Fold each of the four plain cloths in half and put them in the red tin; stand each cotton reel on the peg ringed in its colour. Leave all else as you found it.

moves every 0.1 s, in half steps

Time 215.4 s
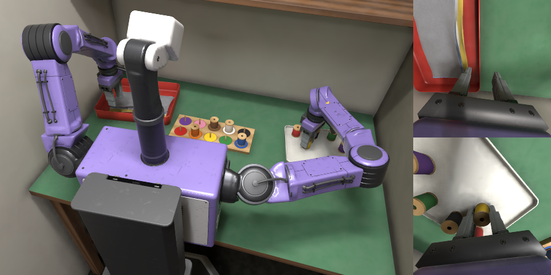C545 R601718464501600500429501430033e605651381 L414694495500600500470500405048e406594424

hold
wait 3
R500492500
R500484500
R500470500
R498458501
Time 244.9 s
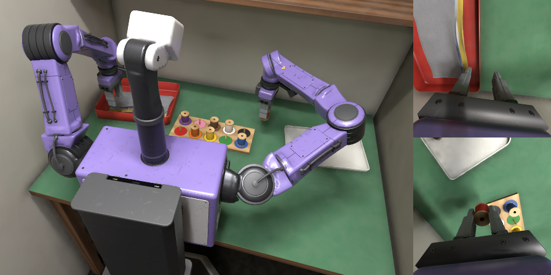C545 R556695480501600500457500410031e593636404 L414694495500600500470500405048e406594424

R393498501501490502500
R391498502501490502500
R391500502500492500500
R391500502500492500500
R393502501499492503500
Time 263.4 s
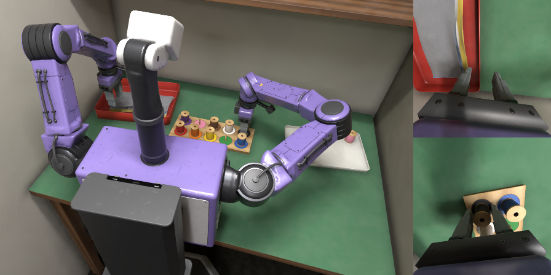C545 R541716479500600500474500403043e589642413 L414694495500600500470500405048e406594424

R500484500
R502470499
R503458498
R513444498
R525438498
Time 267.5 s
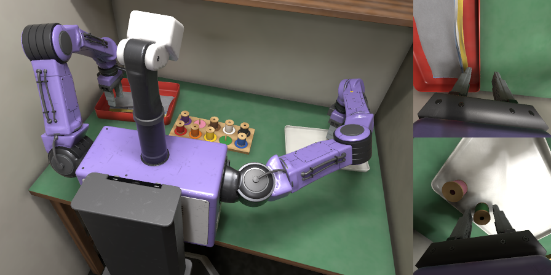C545 R629717475500600500435500424048e600649397 L414694495500600500470500405048e406594424

R500510500
R500504500
hold
hold
R500498500500500500492
hold
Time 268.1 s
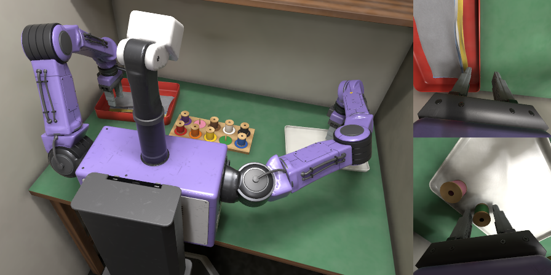C545 R629718475500600500435500424039e600649397 L414694495500600500470500405048e406594424

R500500500
hold
R500500500500500500482
hold
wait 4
R500492500
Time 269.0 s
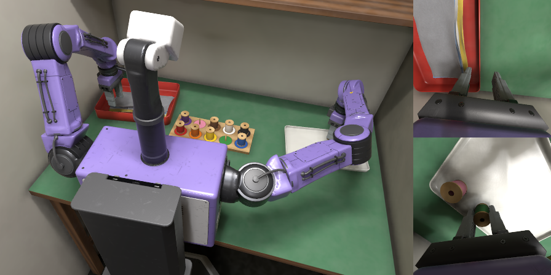C545 R629718475500600500435500424032e600649397 L414694495500600500470500405048e406594424

R500484500
R499470498
R497458499
R493442500
R484434498
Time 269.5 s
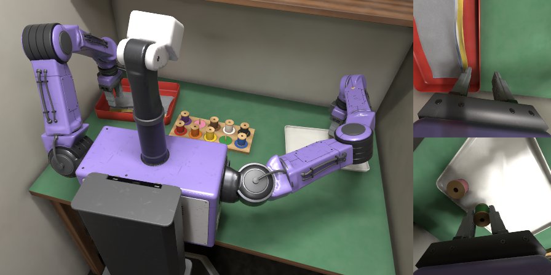C545 R629711475500600500435500424032e600647396 L414694495500600500470500405048e406594424

R463430498500498500500
R437434496500496500500
R416446495500490500500e506486472
R403462494498488501500
R396474494498486501500
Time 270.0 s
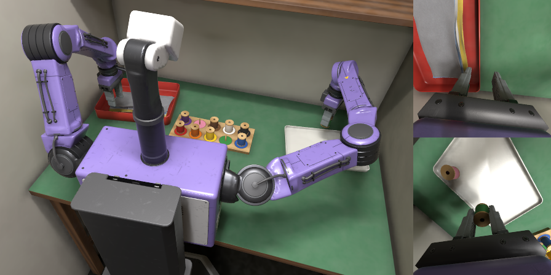C545 R615698474501600501439501421032e601642391 L414694495500600500470500405048e406594424

R393484494498484501500
R391488495498484501500
R390492493499484503500
R390494493499484503500
R390496493501484502500
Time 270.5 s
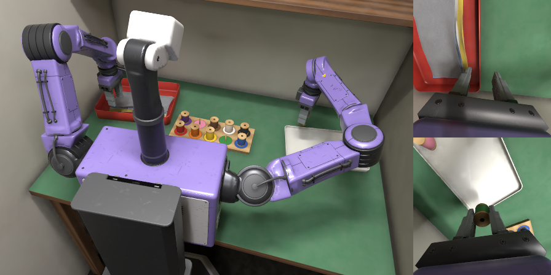C545 R592695472501600500449501414032e601641389 L414694495500600500470500405048e406594424

R391498495500484500500
R391500495500484500500
R393502494498484501500
R393502494499484503500
R393502494499486503500
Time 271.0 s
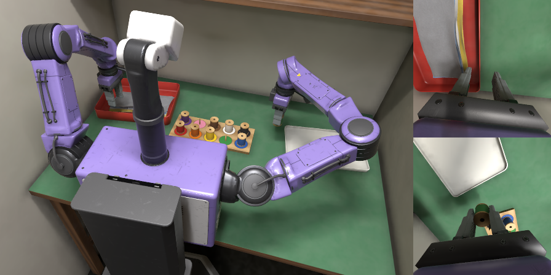C545 R568695471501600500459500409032e599638393 L414694495500600500470500405048e406594424

R393504494499486503500
R393506494500484500500
R393508494500484500500
R391510495501486502500
R393512494499488503500
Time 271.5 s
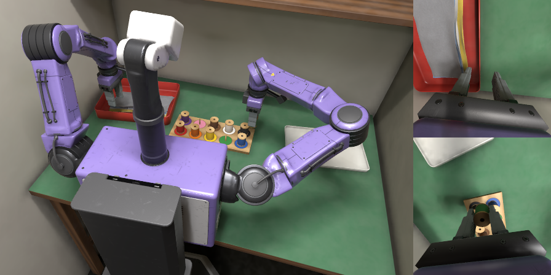C545 R544696469501600500470500405032e594635402 L414694495500600500470500405048e406594424

R400514494
R412518493
R426522496501498502500
R441526498
R461530499
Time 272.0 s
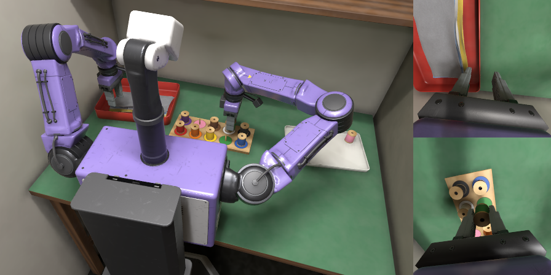C545 R525700468500600500474500403032e587634412 L414694495500600500470500405048e406594424

R477530498
R490524499
R497518499
hold
R500504500
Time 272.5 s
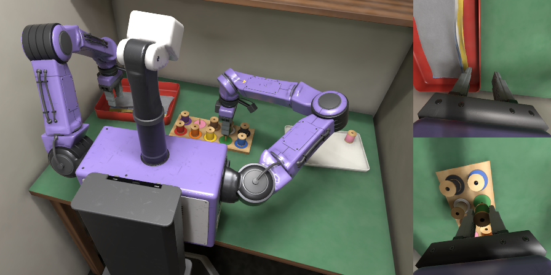C545 R522706468500600500474500403032e586636414 L414694495500600500470500405048e406594424

hold
hold
R500502500
R500506500
R500510500
R500510500
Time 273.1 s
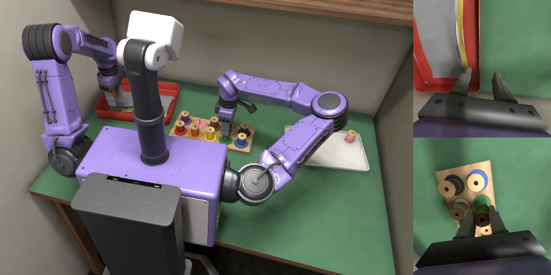C545 R522707468500600500474500403032e586636415 L414694495500600500470500405048e406594424

R500510500
R500510500500502500500
R500512500
R500512500
R500512500
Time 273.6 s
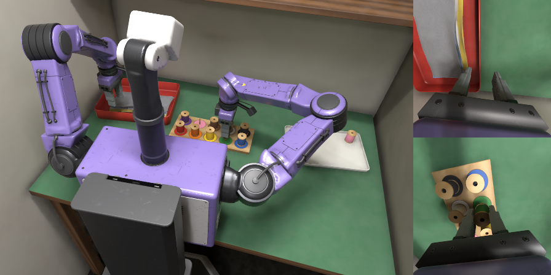C545 R522709468500600500473500404032e586637415 L414694495500600500470500405048e406594424

R500512500
R500512500
R500514500
R500514500
R500514500
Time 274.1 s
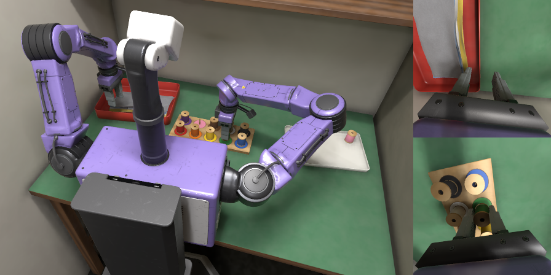C545 R522712468500600500473500404032e586638416 L414694495500600500470500405048e406594424

R500512500
R500512500
R500510500
R500510500
R500508500
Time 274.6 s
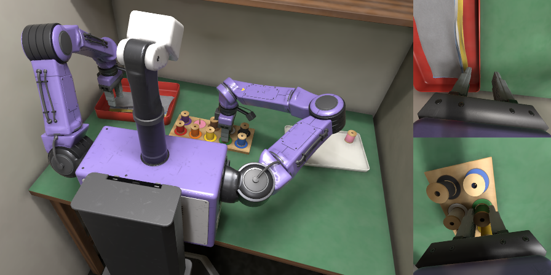C545 R522715468500600500473500404032e586640416 L414694495500600500470500405048e406594424

hold
R500504500
R500504500
hold
hold
R502502499500500500511
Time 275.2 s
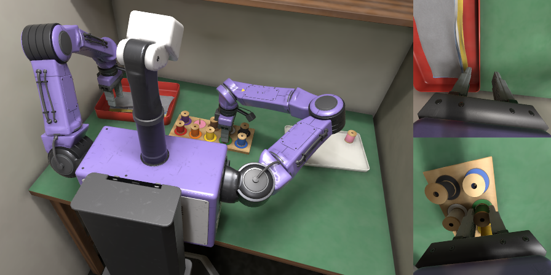C545 R522715468500600500473500404032e586640417 L414694495500600500470500405048e406594424

hold
hold
hold
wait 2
R500494500
R500484500
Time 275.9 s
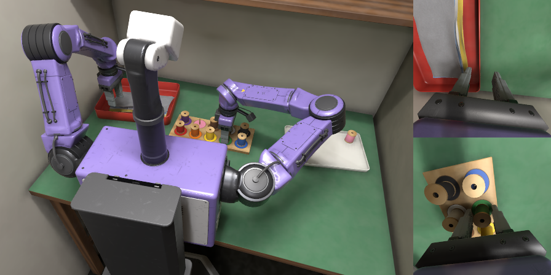C545 R523716468500600500473500404043e586640416 L414694495500600500470500405048e406594424

R500468500
R503456501
R517446501
R534440501
R563446502
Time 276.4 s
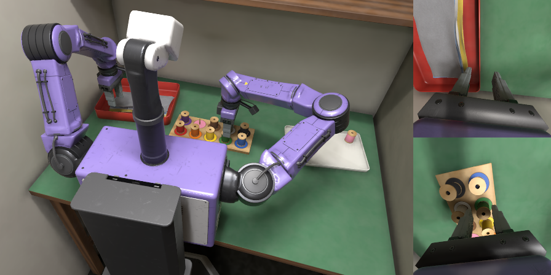C545 R525706468500600500473500404043e587636413 L414694495500600500470500405048e406594424

R588456502
R605470503499506498500
R610478504499512498505
R612484503499520498500
R612488503499526498500
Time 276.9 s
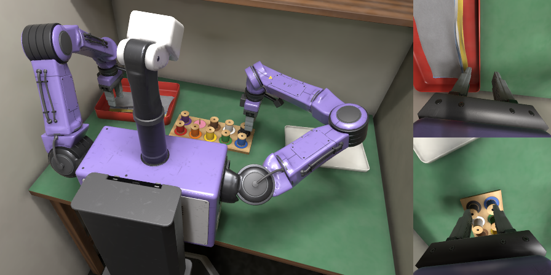C545 R547699469500600500467500405048e595636400 L414694495500600500470500405048e406594424

R614494502499530498500
R615496504499530498500
R615498504499530498500
R615500504499530498500
R615500504499530498500
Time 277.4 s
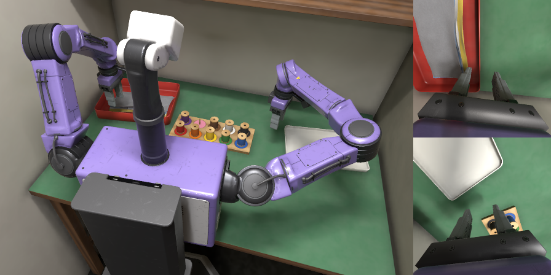C545 R572698470500600500447500415048e600640391 L414694495500600500470500405048e406594424

R615502504500530500500
R615502504502530499500
R612506503501530497500
R612506503499530498500
R612506503499530498500
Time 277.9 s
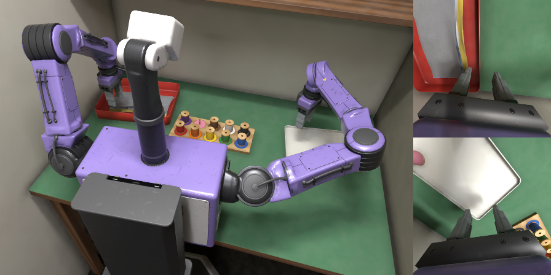C545 R597698471499600500429500429048e602642387 L414694495500600500470500405048e406594424

R613508505499530498500
R615510504501528497500
R615512504501528497500
R612512503501530497500
R610514504502530499500
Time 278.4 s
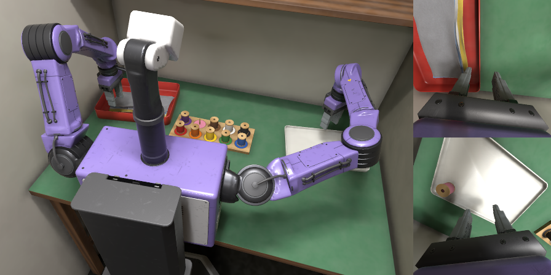C545 R622700472499600500415499447048e601643391 L414694495500600500470500405048e406594424

R609518505501526497500
R600522504500518500500
R586524504
R564528503
R545530504501500497500
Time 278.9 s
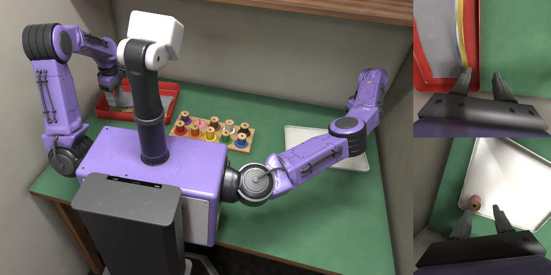C545 R643705472499600499409498458048e597647403 L414694495500600500470500405048e406594424

R525528502
R511520502
R503512501
hold
hold
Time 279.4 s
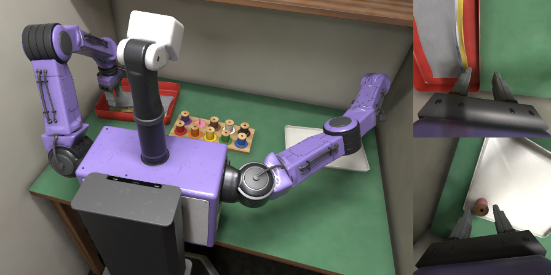C545 R646709473500600500409500458048e596650406 L414694495500600500470500405048e406594424

R498500501
hold
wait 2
R500504500
R502508499
R502518499
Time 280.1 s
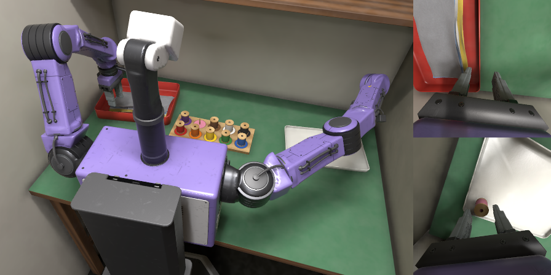C545 R646710473500600500409500458048e596650406 L414694495500600500470500405048e406594424

R503524498
R502528499
R502528499
R499526498
R500520500
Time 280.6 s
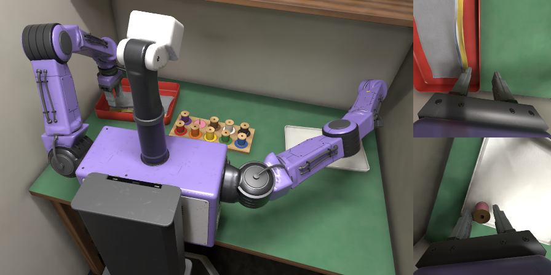C545 R646716473500600500409500458048e596652406 L414694495500600500470500405048e406594424

R500514500
R500508500
hold
hold
hold
R500500500502500499492
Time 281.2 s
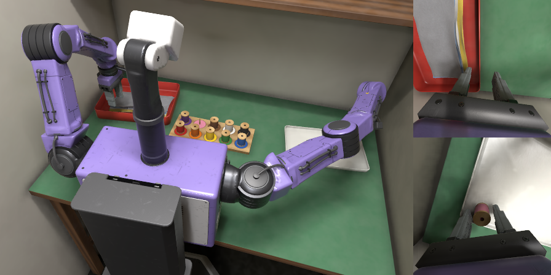C545 R646718473500600500409500458048e596653406 L414694495500600500470500405048e406594424

hold
hold
hold
hold
R500500500500500500482
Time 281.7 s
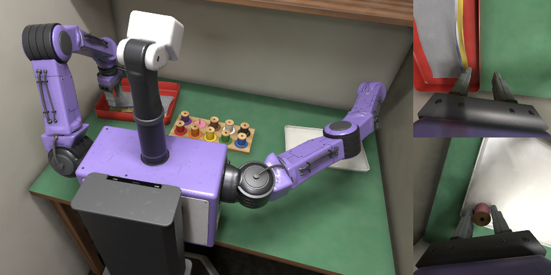C545 R646718473500600500409500458033e597653405 L414694495500600500470500405048e406594424

hold
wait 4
R500492500
R500484500
R500468500
R497456499
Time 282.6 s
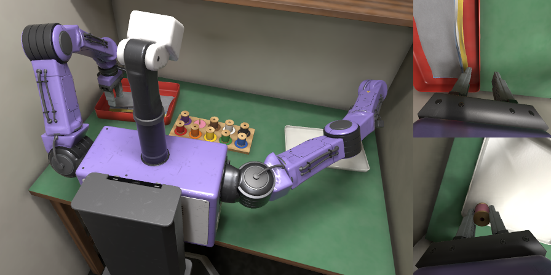C545 R646715473500600500409501458032e597652405 L414694495500600500470500405048e406594424

R491440501
R479434501
R454432506
R429438508498498501500
R407452511498494501500
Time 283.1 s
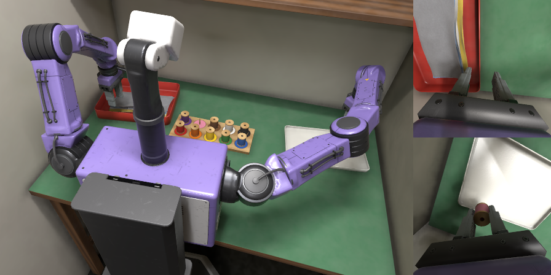C545 R638701474501600500409501458032e598645400 L414694495500600500470500405048e406594424

R398466512498488501500
R392478513498482501500
R390482515499478503500
R389486513499476503500
R390490515501476502500e503498493
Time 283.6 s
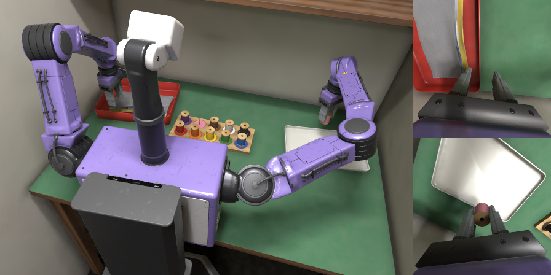C545 R614696476500600500417500445032e599641394 L414694495500600500470500405048e406594424

R390492515500476500500
R390494515498476501500
R389496513499476503500
R387496514499476503500
R389498513501476502500
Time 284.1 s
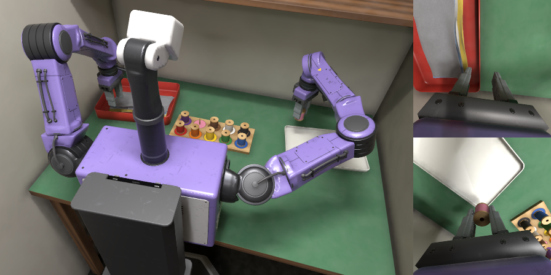C545 R590695479500600500428500431032e598639395 L414694495500600500470500405048e406594424

R390496515500476500500
R390498515500476500500
R390498515498476501500
R390502515499476503500
R390502515499476503500
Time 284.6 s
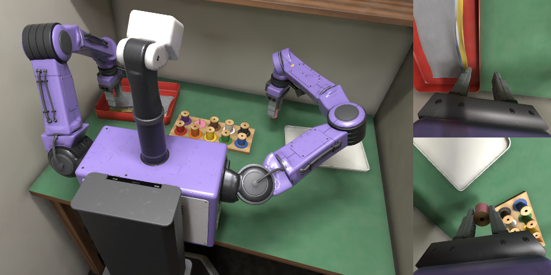C545 R565695483500600499442500419032e594636403 L414694495500600500470500405048e406594424

R392502513501478502500
R391502512501478502500
R392502513501476502500
R390502515500476500500
R390504515500476500500
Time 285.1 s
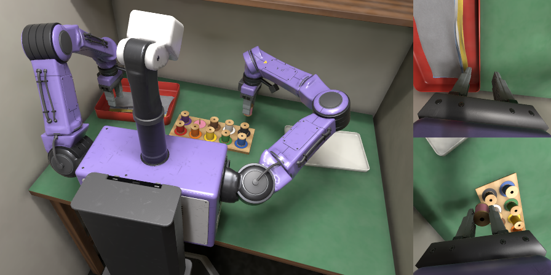C545 R541695485500600499458499409032e586634413 L414694495500600500470500405048e406594424

R390506515500478500500
R392506513501476502500
R392508513501478502500
R392508513501482502500
R393510515
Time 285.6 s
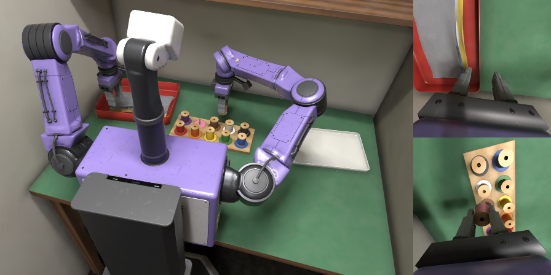C545 R517697488500600499473499404032e573633425 L414694495500600500470500405048e406594424

R401512512
R409516511501498502500
R424520509
R438522507
R457526504
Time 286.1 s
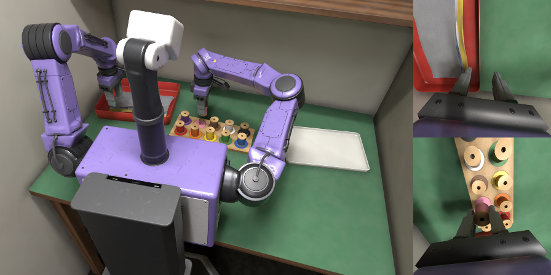C545 R499701490500600499474499403032e560635433 L414694495500600500470500405048e406594424

R473528503
R488524500
R496518501
hold
hold
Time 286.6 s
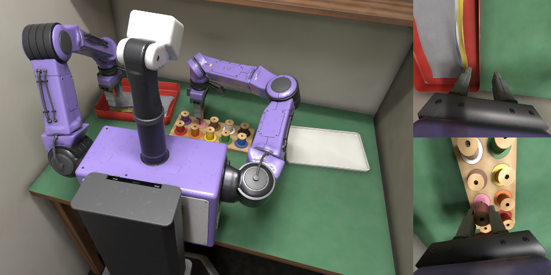C545 R496705491500600500474500403032e558638435 L414694495500600500470500405048e406594424

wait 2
R503504501
R503510501
R501514502
R500512500
R500510500
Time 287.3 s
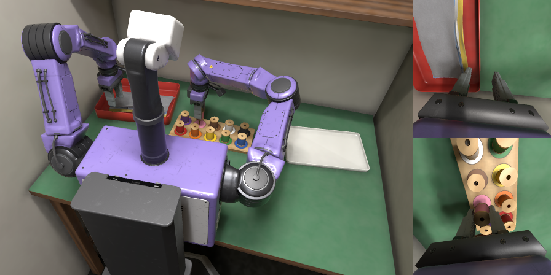C545 R496707491500600500474499403032e558639436 L414694495500600500470500405048e406594424

R500510500
R500510500
R500512500
R500512500
R500512500
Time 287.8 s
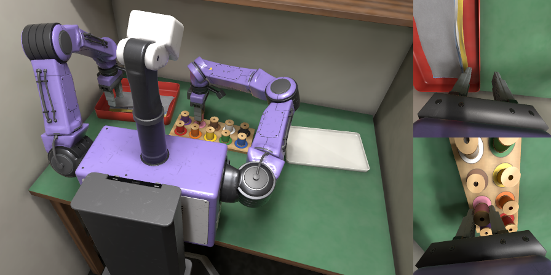C545 R496710491500600500474500403032e558640436 L414694495500600500470500405048e406594424

R500512500
R500512500
R500514500
R500512500
R500512500
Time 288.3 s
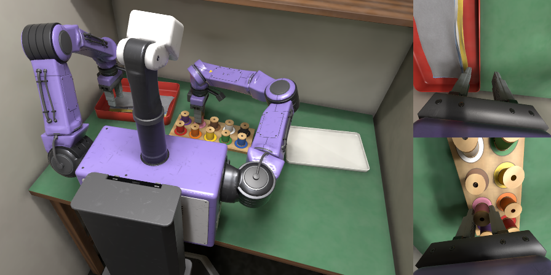C545 R496712491500600500474500403032e558641436 L414694495500600500470500405048e406594424

R500512500
R502512499
R502510499
R502508499
R499506498
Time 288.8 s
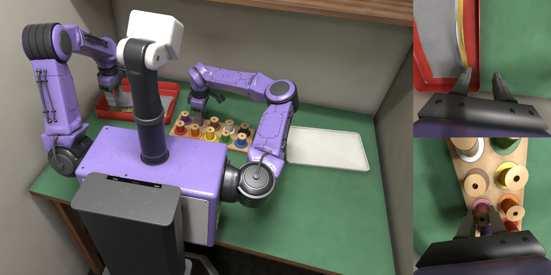C545 R497715491500600500474500403032e558643437 L414694495500600500470500405048e406594424

R499506498
hold
R500500500
hold
hold
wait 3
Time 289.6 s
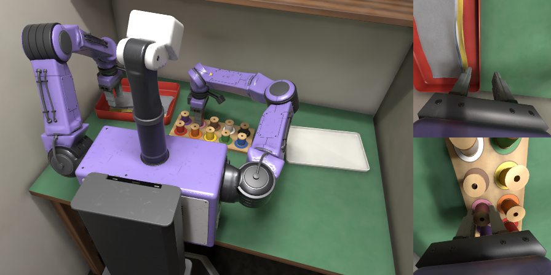C545 R496715491500600500474500403032e558643437 L414694495500600500470500405048e406594424

R500500500500500500511
hold
hold
hold
R500494500
R500488500
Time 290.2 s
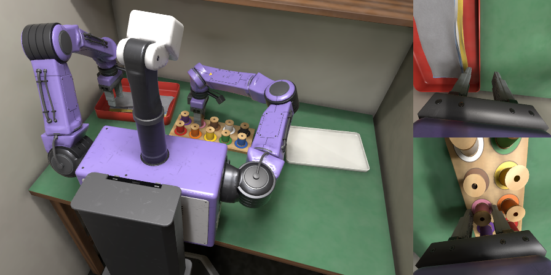C545 R496715491500600500474500403043e558643437 L414694495500600500470500405048e406594424

R500476500
R500468500
R502456499
R501444497
R504432495
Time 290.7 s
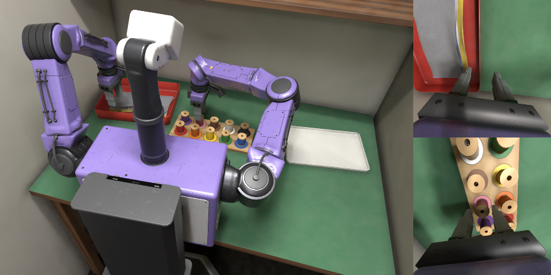C545 R497706491499600500474500403043e559639436 L414694495500600500470500405048e406594424

R505426490499500498519 L500500500500500500518
R514426481
R519430471499500498533 L500500500500500500532
R526446464
R529462460500500500510 L502498499500500500510
